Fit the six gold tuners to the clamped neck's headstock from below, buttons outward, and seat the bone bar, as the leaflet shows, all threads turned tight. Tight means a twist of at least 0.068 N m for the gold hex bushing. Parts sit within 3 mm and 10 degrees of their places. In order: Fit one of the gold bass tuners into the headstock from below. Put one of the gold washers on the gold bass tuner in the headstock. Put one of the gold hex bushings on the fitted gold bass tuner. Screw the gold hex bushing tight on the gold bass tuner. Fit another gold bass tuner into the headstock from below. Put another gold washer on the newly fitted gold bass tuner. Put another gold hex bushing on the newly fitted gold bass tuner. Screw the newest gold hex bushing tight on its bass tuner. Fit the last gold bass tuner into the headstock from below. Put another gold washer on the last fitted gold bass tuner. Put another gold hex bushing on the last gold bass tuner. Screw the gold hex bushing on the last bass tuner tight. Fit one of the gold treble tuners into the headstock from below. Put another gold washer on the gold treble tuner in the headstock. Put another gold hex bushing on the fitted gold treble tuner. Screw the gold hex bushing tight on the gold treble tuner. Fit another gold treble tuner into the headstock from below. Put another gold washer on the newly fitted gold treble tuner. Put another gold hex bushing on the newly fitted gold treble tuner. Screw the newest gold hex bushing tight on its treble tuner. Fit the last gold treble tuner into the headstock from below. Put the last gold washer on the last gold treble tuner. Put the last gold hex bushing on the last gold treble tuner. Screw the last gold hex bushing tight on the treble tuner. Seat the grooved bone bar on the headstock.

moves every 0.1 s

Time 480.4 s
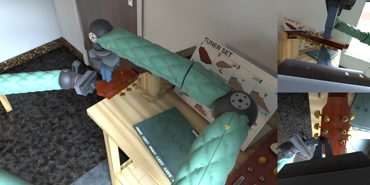C546 R466678442500600500582500442009e563637363 L467688442590483460459500409000e301678420

R501500499501559500500
R501500499500560500500
R501500498500559500500e496487499
R501500498500558499500
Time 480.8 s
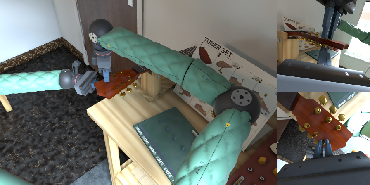C546 R466678443500600500500500400009e563633362 L467688442590483460459500409000e301678420

R501500498500558499500 L501496498
R501500498500558500500
R501500498500559500500e495484498
R501500498500558499500
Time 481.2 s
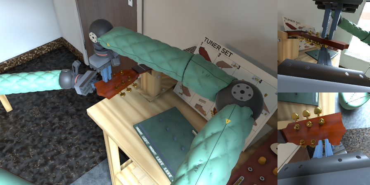C546 R466678443499600500426499432009e562626360 L467688442590483460459500409000e301678420

R501500498500559499500
R501500498500559499500
R501500497500558500500 L501497498
R500500497500551500500
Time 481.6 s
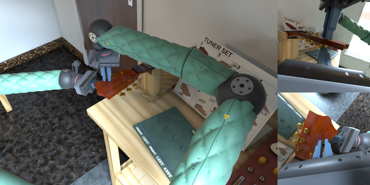C546 R466678443500600500400500500009e561619359 L467688442590483460459500409000e301678420

R500500497499538500500
R500500497499531500500
R500500497500529500500e493491501
R500500497500524500500
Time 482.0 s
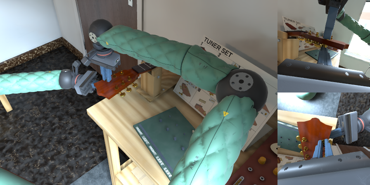C546 R466678443500600500415500552009e560614357 L467688442590483460459500409000e301678420

R500500497499516500500
R500500498499511500500
R500500498500509500500
R500500498500509500500
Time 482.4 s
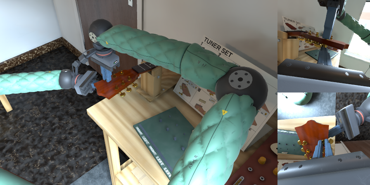C546 R466678443500600500424500565009e559612357 L467688442590483460459500409000e301678420

R500500498500509500500
R500500498500509500500
R500500498500510500500
R500500498500510500500
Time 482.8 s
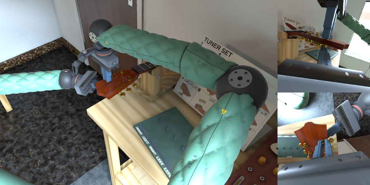C546 R466678443500600500434500575009e558611356 L467688442590483460459500409000e301678420

R500500498500510500500
R500500498500509500500
R500500498500509500500
R500500498500510500500
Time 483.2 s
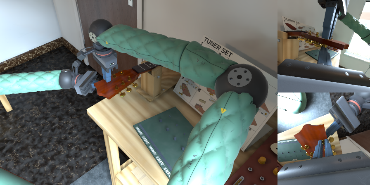C546 R466678443500600500445500584009e558609356 L467688442590483460459500409000e301678420

R500500498500510500500
R500500498500510500500
R500500498500510500500
R500500498500510500500
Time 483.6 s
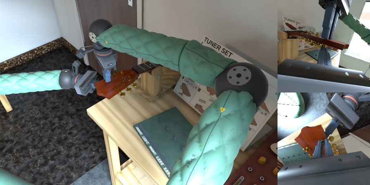C546 R466678443500600500458500591009e557608356 L467688442590483460459500409000e301678420

R500500498500510500500
R500500498500515500500
R500500498500499500500
hold
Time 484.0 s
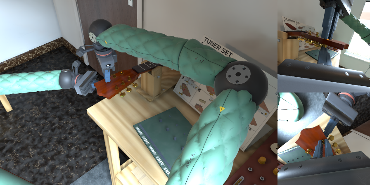C546 R466678443500600500467500594009e557607355 L467688442590483460459500409000e301678420

hold
hold
L500496498
R500500498500501500500
R500500498500511500500
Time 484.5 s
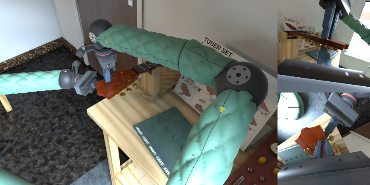C546 R466678443500600500462500593009e557607355 L467688442590483460459500409000e300678420

R500500498500524500500
R500500498500532500500 L501497498
R501500498500532500500
R501500499500521500500
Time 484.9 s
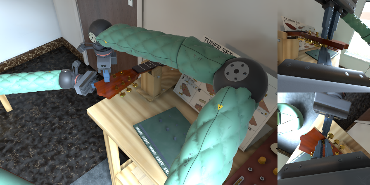C546 R466678443500600500500500600009e555603354 L467688442590483460459500409000e300678420

hold
L501497499
hold
R501500499501502500500
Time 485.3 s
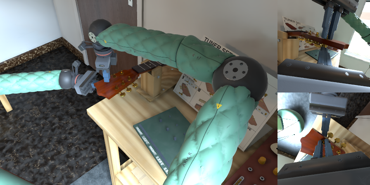C546 R466678443500600500507500600009e555602354 L467688442590483460459500409000e301678420

R500500499501512500500
R500500499500523500500
R500500499500530500500
R501500499500531500500
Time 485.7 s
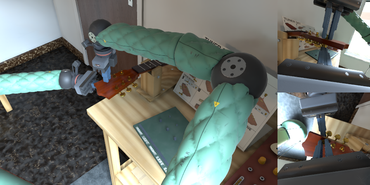C546 R466678443500600500533500594009e553599353 L467688442590483460459500409000e301678420

R501500499500521500500
R501500499500509500500
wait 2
R500500498
hold
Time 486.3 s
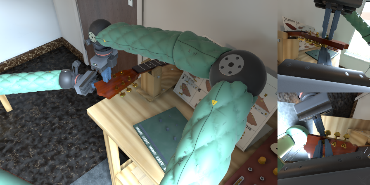C546 R466678443500600500551500586009e552597353 L467688442590483460459500409000e301678420

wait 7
R500500498500500500515
hold
L501496498
hold
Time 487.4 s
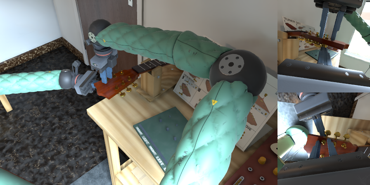C546 R466678442500600500550500586025e552597353 L467688442590483460459500409000e301678420

hold
hold
R501498499 L500497498
R501494499
R501491499
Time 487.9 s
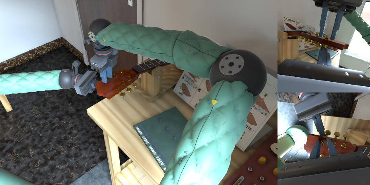C546 R466677443500600500551500586024e552597352 L466688442590483460459500409000e300678420

R500490498
R500492498
hold
hold
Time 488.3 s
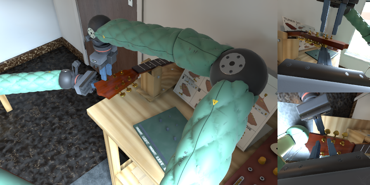C546 R466674442500600500551500586024e551595352 L466688442590483460459500409000e300678420

hold
R510497490501497500533 L501499499
R521494481501493500500 L501502498
R538494471500488500500 L501508498
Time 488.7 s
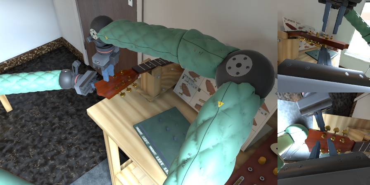C546 R470673439500600501547499588034e556595348 L467688442590482460459500409000e301678420

R551499466500484500500 L500514499
R560507466500482500500 L494516502
R561514470499482500500 L488513504
R562519472499482500500 L479510508
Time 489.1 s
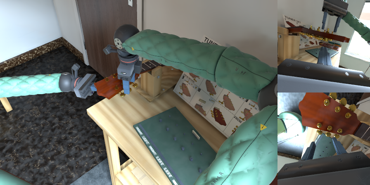C546 R492675426500600501524499597057e576599333 L464693443590482460459500409000e300681419

R562522475500482500500 L475508510
R561525477500482500500e539525467 L472506511e488495492
R560528479500482500500 L472506512
R561531481500481499500 L472505512
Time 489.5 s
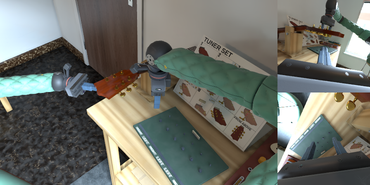C546 R518685417499600501498499600057e594610317 L453695448590481460459500409000e294679414

R561534482500481499500 L474505510
R558535484500482500500e526530471 L481503507
R558538485500482500500e524529471 L487502504
R553540487500483499500e520529477 L495501501
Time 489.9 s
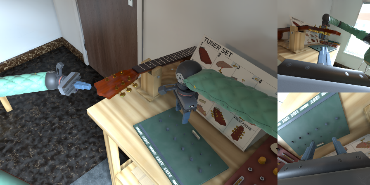C546 R542700411499600500472499596057e606622303 L445697452590482460459500409000e289679411

R549543488500483499500e517528480
R536539491500486500500
R522530495500490500500
R510517497 L500499499
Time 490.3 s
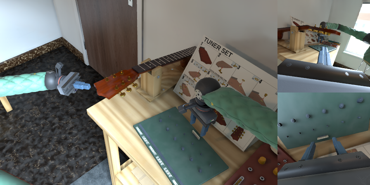C546 R557714407499600500454500589057e612632296 L444697452590482460459500409000e289679411

hold
hold
hold
hold
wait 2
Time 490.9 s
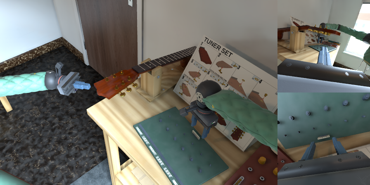C546 R558717407500600500452500588057e612633296 L444697452590481460459500409000e289679411

R500500500
R500500500500499500500
hold
hold
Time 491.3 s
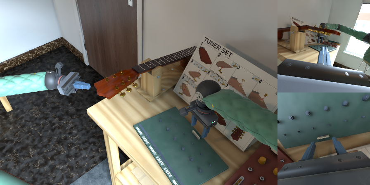C546 R558717407500600500451500587057e612633296 L444697452590481460459500409000e289679411

R501504499
R501508500
R501511500
R501513499
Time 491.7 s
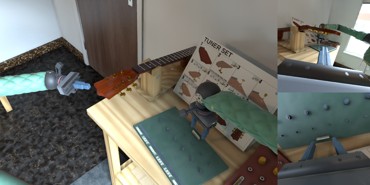C546 R558720408500600500451500587057e612634297 L444697452590481460459500409000e289679411

R501511499
R500507499
R500503499
hold
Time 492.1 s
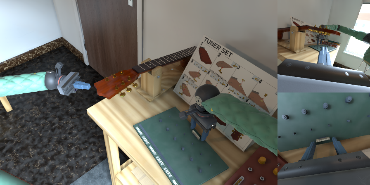C546 R559722408500600500451500587057e612635298 L444697452590481460459500409000e289679411

hold
hold
R500500499501501500460
R500500499501501500460
R500500499500500500460
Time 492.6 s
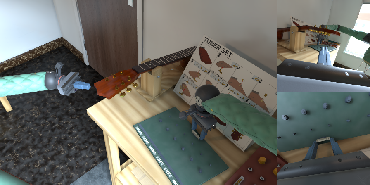C546 R558722408500600500452500588043e612635297 L444697452590481460459500409000e289679411

R500501499500500500490
R500501499500500500490
R501500498500500500490
R501500499
hold
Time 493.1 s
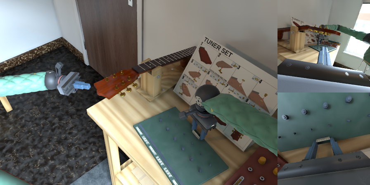C546 R559722408500600500452500588043e612635298 L444697452590481460459500409000e289679411

hold
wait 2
R500497498
R499492499500498500500
R494483502500489500500
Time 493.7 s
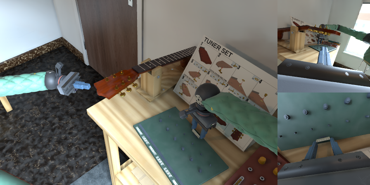C546 R558720408500600500450500586043e612635297 L444697452590481460459500409000e289679411

R488475505500477500500e494490510
R479468510500463500500e491487516 L500500499
R471465515500454500500e488488523
R466465518500449500500e486490528
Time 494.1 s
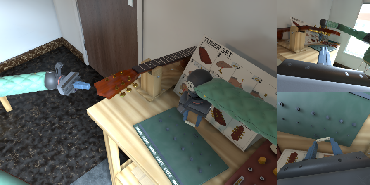C546 R549707413500600500412500548043e609630303 L444697452590481460459500409000e289679411

R465466519500447501500e485492530
R464467519500447501500e483493532
R465470519500449500500e482494532
R464470520501448500500e480496534
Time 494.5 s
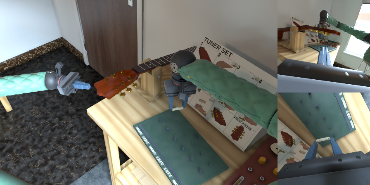C546 R536695420500600499401500484043e602626314 L444697452590481460459500409000e289679411

R463470522500447500500e479496535
R462472523500447501500e477498537
R463474523500448501500e476500537
R463476524501448500500e474501537
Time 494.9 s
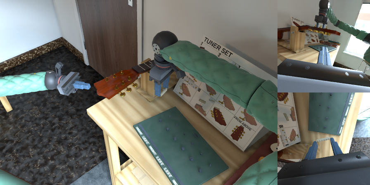C546 R518681432500600499447499415043e594624328 L444697452590481460459500409000e289679411

R461477526501447500500e471501539
R462481527500448500500e469503539
R463484528500449500500e467504539
R461487531500447501500e464508541
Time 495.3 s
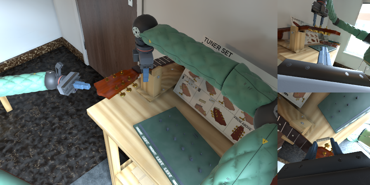C546 R502673444500600499519499402043e582624343 L444697452590481460459500409000e289679411

R464492531501450501500e464509539
R472502525501461500500
R482507517501473500500
R491509508501486500500
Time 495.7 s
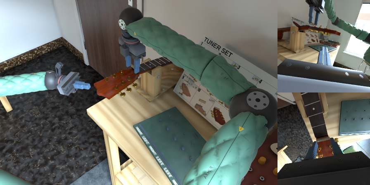C546 R492674454500600499565499424043e571628355 L444697452590481460459500409000e289679411

R498507501500495500500
R501504498500499500500
hold
hold
R500500499
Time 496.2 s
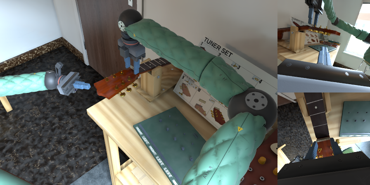C546 R491675454500600499566499425043e570629356 L444697452590481460459500409000e289679411

hold
R500501499
R501503499
hold
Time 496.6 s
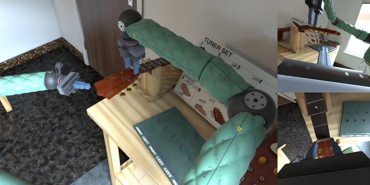C546 R491676454500600499566499425043e570629356 L444697452590481460459500409000e289679411

R502503499
R502503499
R501504499
R500504499
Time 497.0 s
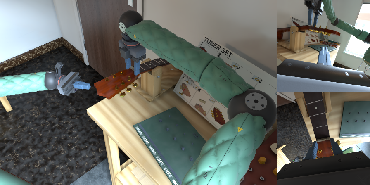C546 R492677454500600499566499425043e570630356 L444697452590481460459500409000e289679411

R500504499
R500504498
R500505498
R500505498500500500500
hold
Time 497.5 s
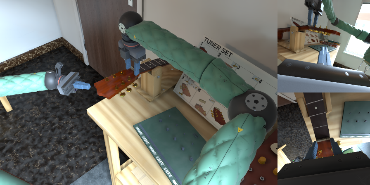C546 R492677455500600501566500425043e570630356 L444697452590481460459500409000e289679411

hold
R500503499
R501500499
hold
hold
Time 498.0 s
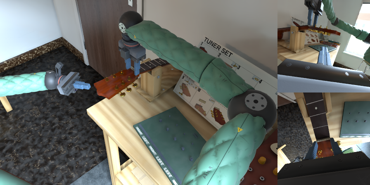C546 R492677455500600500566500425043e570630356 L444697452590481460459500409000e289679411

R501501499
R501502499
R501503499
R500504498
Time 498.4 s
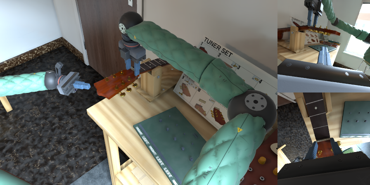C546 R492678455500600500566500425043e570631356 L444697452590481460459500409000e289679411

hold
hold
hold
R500501499500500500511 L500500499500500500540
L500500499500500500540
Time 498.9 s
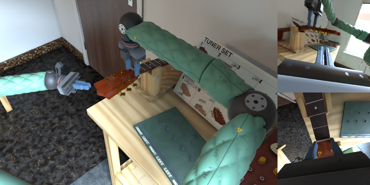C546 R492678455500600500566500425053e570631356 L444697452590481460459500409016e289679411

L500500499500500500540
L501500498500500500523
hold
hold
R501499498 L500500499
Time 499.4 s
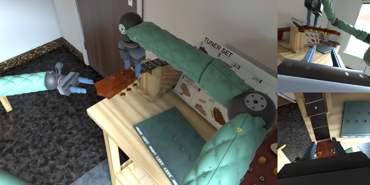C546 R492679455500600500566500425054e570631356 L444697452590481460459500409050e289679411

R501496498
R500488498
R500479498
R500467499
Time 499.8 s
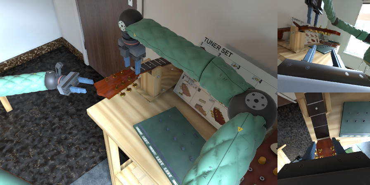C546 R492675455500600500566500425054e570629356 L444697452590481460459500409050e289679411

R501457499
R500457499
R500467498e490484501
R501481498
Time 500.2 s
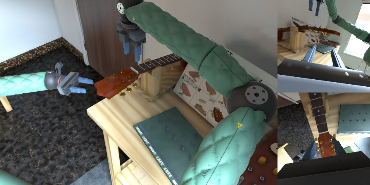C546 R492658455500600500566500425054e567621355 L444697452590481460459500409050e289679411

R501491498
hold
hold
hold
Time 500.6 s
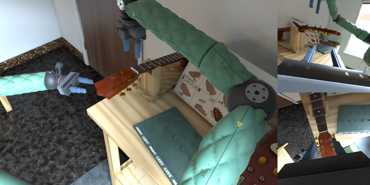C546 R492656455500600500566500425054e567620354 L444697452590481460459500409050e289679411

hold
hold
hold
hold
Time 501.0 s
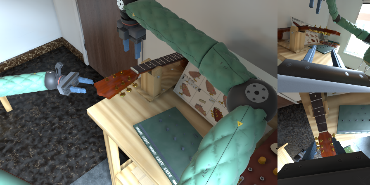C546 R492656455500600500566500425054e567620354 L444697452590481460459500409050e289679411

hold
hold
hold
hold
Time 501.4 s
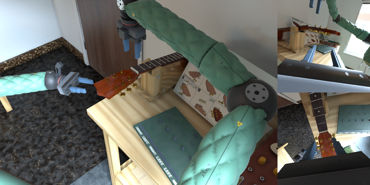C546 R492656455500600500566500425054e567620354 L444697452590481460459500409050e289679411

done
